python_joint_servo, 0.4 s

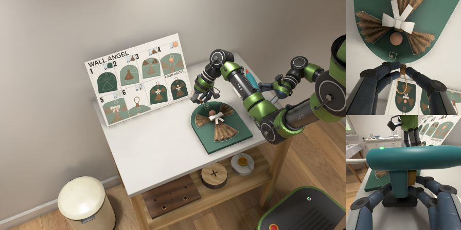R joints -7 0 84 73 -97 2, 485 44 81, 41 85 -32, 91 -42 5, 35, tips 0 -29 146, 12 31 146, -12 14 147. L joints -7 20 84 -41 -96 -89, 625 232 87, 17 -1 -99, 3 100 0, 9, tips 0 13 145, 12 -14 145, -12 -13 145. Torso joints 678. Base. Camera -158 886 1234, 53 -34 -77, -59 -80 -5
right.servo_j([-0.118, 0.004, 1.474, 1.278, -1.699, 0.036])
right.gripper.move(0.035)
right.move_thumb(0.000, -0.029, 0.146)
right.move_index(0.012, 0.031, 0.146)
right.move_middle(-0.012, 0.014, 0.147)
left.servo_j([-0.115, 0.353, 1.466, -0.714, -1.683, -1.560])
left.gripper.move(0.009)
left.move_thumb(0.000, 0.013, 0.145)
left.move_index(0.012, -0.014, 0.145)
left.move_middle(-0.012, -0.013, 0.145)
torso.move(0.678)
base.move(0.000, 0.000, 0.000)

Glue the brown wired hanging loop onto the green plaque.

right.servo_j([-0.118, 0.003, 1.476, 1.278, -1.699, 0.037])
right.gripper.move(0.020)
right.move_thumb(0.000, -0.019, 0.143)
right.move_index(0.012, 0.023, 0.145)
right.move_middle(-0.012, 0.004, 0.144)
left.servo_j([-0.184, 0.362, 1.428, -0.729, -1.629, -1.697])
left.gripper.move(0.000)
left.move_thumb(0.000, 0.008, 0.143)
left.move_index(0.012, -0.010, 0.144)
left.move_middle(-0.012, -0.009, 0.144)
